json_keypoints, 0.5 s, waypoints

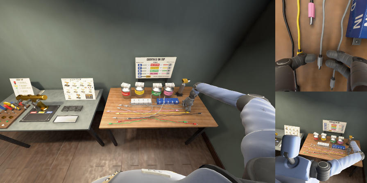R 777 -663 9, 0 0 -100, 100 -6 0, 27, tips 0 -26 159, 15 24 160, -15 24 160. Base. Camera 140 -17 970, 71 -5 -70, -8 -100 -1
{"arm": {"points": [776.8, -662.6, 128.6, 753.2, -661.3, 8.6, 800.3, -664.1, 8.5], "thumb": [0.0, -25.8, 158.8], "index": [15.2, 23.8, 160.1], "middle": [-15.2, 24.1, 160.4]}, "base": [0.0, 0.0, 0.000]}

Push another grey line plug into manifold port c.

{"arm": {"points": [775.6, -662.1, 120.6, 752.4, -661.2, 0.5, 799.6, -663.9, 0.7], "thumb": [0.0, -26.0, 159.2], "index": [15.2, 24.6, 159.9], "middle": [-15.2, 24.0, 160.6]}}
